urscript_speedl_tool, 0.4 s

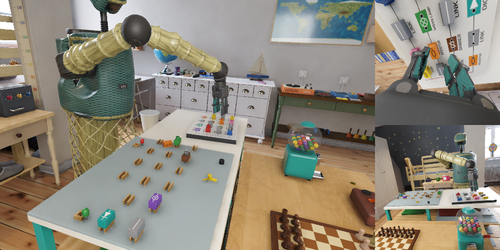R 205 342 1208, 13 99 11, -67 0 75, 44. Base. Camera 441, 2 34 94, 100 -5 0

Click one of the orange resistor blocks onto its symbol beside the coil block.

speedl(in_tool([-0.016, -0.028, 0.007, -0.10, 0.33, -1.24]), a=5)
rq_move(154)
set_base([0.000, 0.000, 0.000])
